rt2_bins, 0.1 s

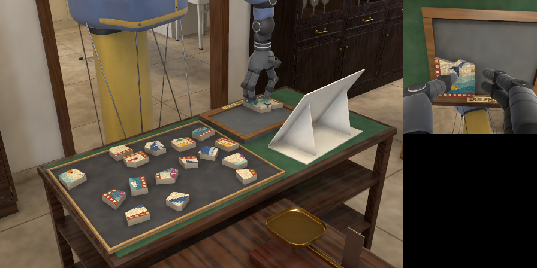R 719 -155 74, 0 -1 -100, -33 -94 1, 50, tips 0 -37 176, 15 35 178, -15 35 178. Camera 1423 -1535 710, -51 73 -46, 82 57 -2

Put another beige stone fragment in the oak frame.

0 123 113 130 128 128 128 169 128 128 128 128 128 128 128 128 128
